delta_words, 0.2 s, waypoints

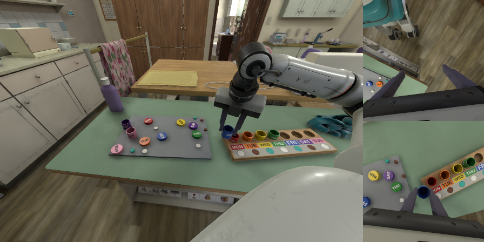R 180 325 336, 9 98 18, 87 1 -49, 39. L -392 179 39, 0 100 0, -85 0 -52, 128. Head -32 40. Camera 1362, 0 64 77, 100 0 0

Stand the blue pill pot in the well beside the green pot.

R right 54 away 8 cw 6 tipright 1 close 3 L right 0 tipaway 0 E501501
